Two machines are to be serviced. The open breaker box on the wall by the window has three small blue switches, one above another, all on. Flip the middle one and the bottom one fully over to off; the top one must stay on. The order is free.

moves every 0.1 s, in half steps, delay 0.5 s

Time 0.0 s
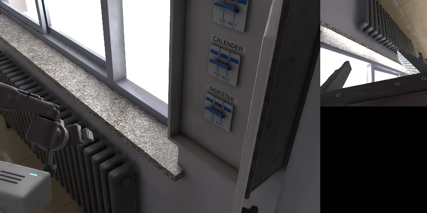C534 R437660444498569572402513484110e383592410

hold
R513490497499502496500
R533474494497504487500
R559456488494506476500
R579440483492508467500
R590432480491510463500
R592428480491512463500
R594428481494512461500
R594426481494512461500
R594426481492510461500
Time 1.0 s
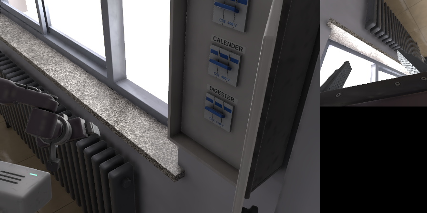C534 R442655443504570571403520486110e382592410

R594424481492512461500
R594424479492512461500
R594422479492512459500
R592424478492510459500
R592422478492512461500
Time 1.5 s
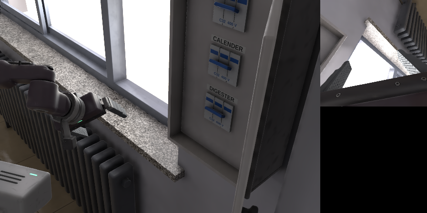C534 R466637438534570563414550491110e383592410

R592422478492512461500
R594420479492512461500
R594420479492510459500
R594420479492510459500
R586426481494510461500
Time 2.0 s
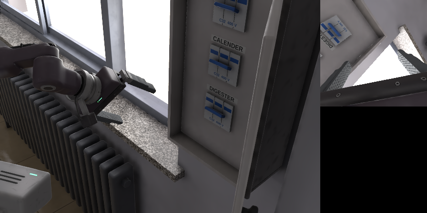C534 R486620434557561555431572492110e389593410

R575434482494510466500
R559446486495508472500
R546460489495506478500
R531474493497504487500
hold
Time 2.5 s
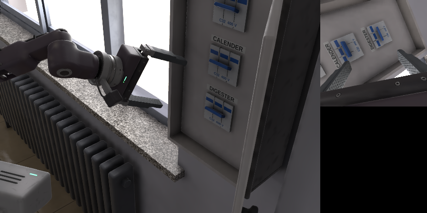C534 R510600428579541545458590490110e400597410

R504496499500502498500
hold
hold
R516518510
R533536523
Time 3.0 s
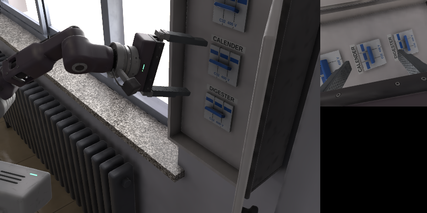C534 R521589425587528539474596488110e411602410

R549554535
R551556536
R537552526
R517542513
R501534502
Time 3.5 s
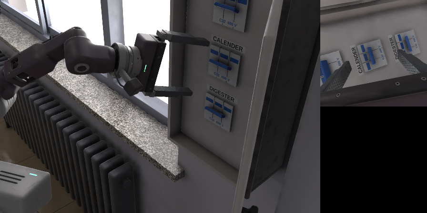C534 R523591426588528539475596489110e411602411

R495532497
R493532494
R495536497
R500530500
R500524500
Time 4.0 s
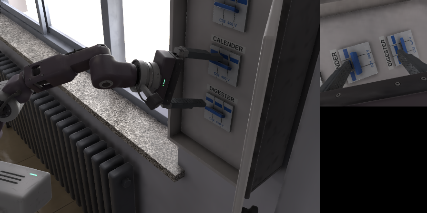C534 R531603432588528539475596489110e415605414

R500516500
hold
hold
R488504491495498513500
R472496480490498522500
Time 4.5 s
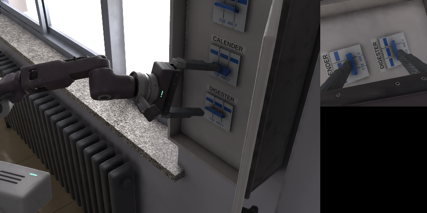C534 R530608432588526539476596490110e412603413

R462504470487500526500
R460522469488500524500
R471554478488500524500
R482574489490500524500
R499580504490500524500
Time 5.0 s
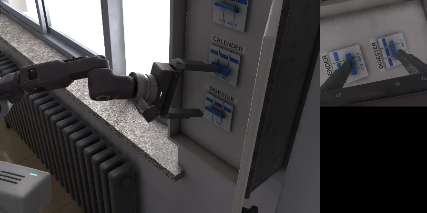C534 R529609431587530539473596488110e411602412

R513578514490500524500
R521566524490500524500
R523554524490500522500
R516542517492500514500
R510536509
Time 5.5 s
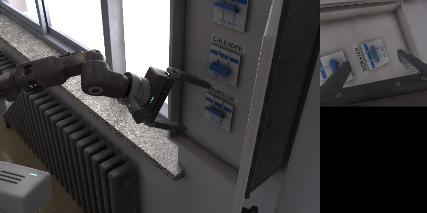C534 R522616426580548536457588480110e411602412

R502532500500500502500
R497532497
R495532495
R495536497
R498528500
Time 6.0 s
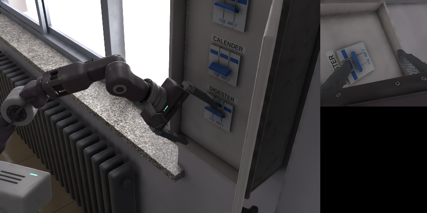C534 R526632430570564531441577474110e422610417

R498524500
R500516500
hold
hold
R481500485
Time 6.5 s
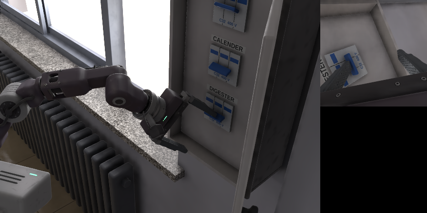C534 R526639430570564531442577474110e419608417

R461484467
R437458447
R427442438
R429442438
R438450445
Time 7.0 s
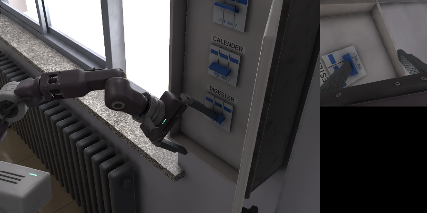C534 R526639430571562532443578475110e418607416

R451462456
R465472468
R481484485
hold
hold
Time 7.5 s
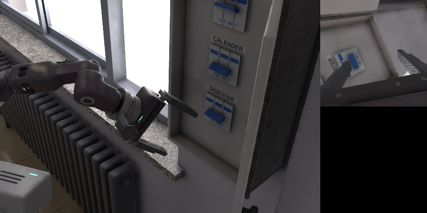C534 R513630418570564531441577474110e407600411

R500500500
hold
hold
hold
hold
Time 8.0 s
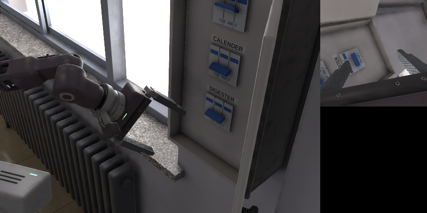C534 R505624412570565531441576474110e402598409

hold
hold
hold
hold
hold
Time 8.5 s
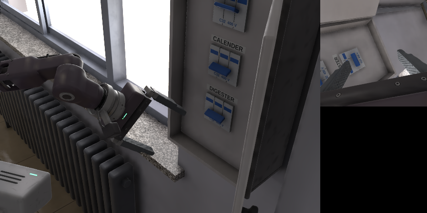C534 R505624412570565531441576474110e402598409

hold
hold
hold
hold
hold
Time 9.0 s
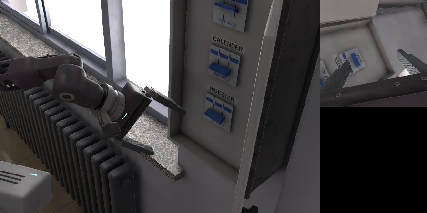C534 R505624412570565531441576474110e402598409

done
